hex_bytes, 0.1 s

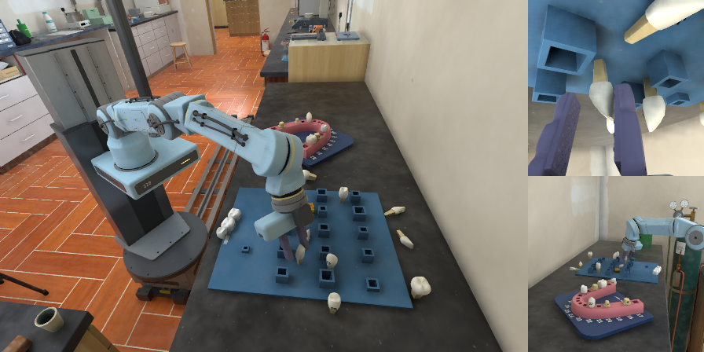R 52 438 339, 23 91 -35, 84 0 55, 29. Camera 491, -4 61 79, 100 6 0

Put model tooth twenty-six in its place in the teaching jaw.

7F97F3815800800800981
